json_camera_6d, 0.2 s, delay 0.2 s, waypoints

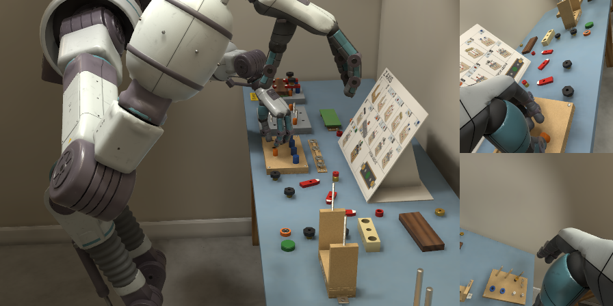R 131 -122 1063, 5 90 43, 97 7 -24, 119, tips 21 -14 152, 30 130 154, 6 130 155. L 142 -46 2013, 3 90 43, -73 -27 63, 22, tips 21 -37 153, 34 -79 154, 9 -79 154. Base. Camera 1696, -3 -91 -42
{"right": {"position": [0.131, -0.122, 1.063], "rotation": [0.244, -0.426, 0.871, 0.969, 0.065, -0.239], "gripper": 0.119, "thumb": [0.021, -0.014, 0.152], "index": [0.030, 0.130, 0.154], "middle": [0.006, 0.130, 0.155]}, "left": {"position": [0.142, -0.046, 2.013], "rotation": [-0.686, 0.326, -0.650, -0.727, -0.274, 0.630], "gripper": 0.022, "thumb": [0.021, -0.037, 0.153], "index": [0.034, -0.079, 0.154], "middle": [0.009, -0.079, 0.154]}, "base": [0.000, 0.000, 0.000]}

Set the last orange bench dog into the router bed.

{"right": {"position": [0.131, -0.122, 1.063], "rotation": [0.244, -0.420, 0.874, 0.969, 0.069, -0.238], "gripper": 0.119, "thumb": [0.021, -0.014, 0.152], "index": [0.030, 0.130, 0.154], "middle": [0.006, 0.130, 0.155]}, "left": {"position": [0.144, -0.036, 2.020], "rotation": [-0.685, 0.324, -0.652, -0.728, -0.276, 0.628], "gripper": 0.022, "thumb": [0.021, -0.036, 0.153], "index": [0.034, -0.079, 0.154], "middle": [0.009, -0.079, 0.154]}, "base": [0.000, 0.000, 0.000]}
